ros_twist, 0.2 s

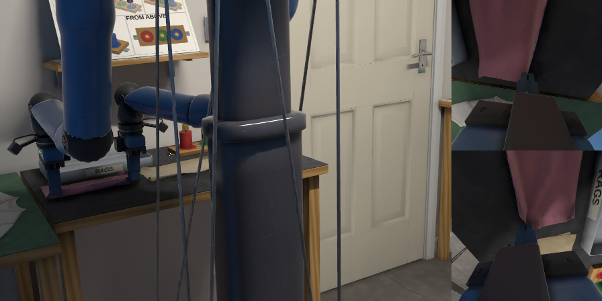R 491 25 27, 5 1 -100, 100 -5 5, 2. L 499 239 26, 5 0 -100, -100 5 -5, 2. Base. Camera -940 496 474, 85 -46 -25, -48 -88 -5

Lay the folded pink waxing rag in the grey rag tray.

right_twist: {linear: {x: 0.050, y: -0.001, z: 0.147}, angular: {x: -0.04, y: -0.55, z: 0.01}}
right_gripper: {position: 0.000}
left_twist: {linear: {x: 0.049, y: -0.004, z: 0.148}, angular: {x: -0.02, y: -0.53, z: 0.00}}
left_gripper: {position: 0.000}
cmd_vel: {linear: {x: 0.000, y: 0.000}, angular: {z: 0.00}}
